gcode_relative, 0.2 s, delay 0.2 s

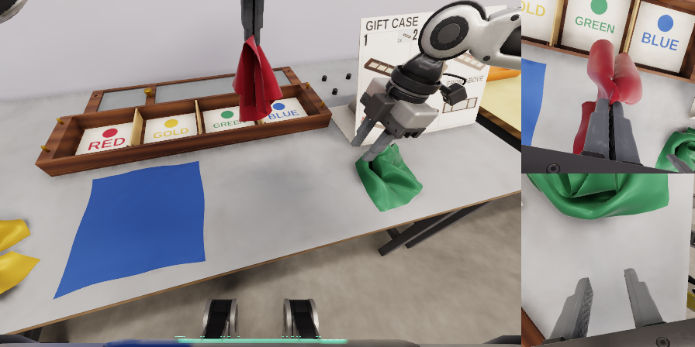R 416 -212 113, -4 17 -99, -97 -26 0, 34. L 520 15 280, 17 4 -98, 26 -97 0, 2. Base. Head 0 52. Camera 115 0 413, 62 0 -79, 0 -100 0

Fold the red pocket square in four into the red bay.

T2 G91 G1 X0.0 Y0.0 Z0.0 A0.0 B0.0 C0.0 S4.2
